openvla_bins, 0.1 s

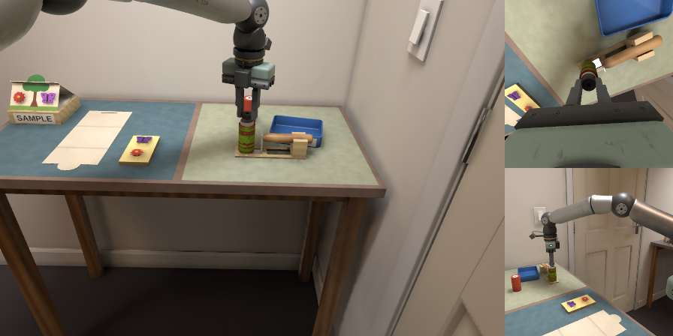R -12 -132 846, -3 84 55, 94 22 -27, 25. Base. Camera 466, 4 -84 -55

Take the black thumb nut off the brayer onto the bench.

128 128 128 129 92 105 0 128 128 128
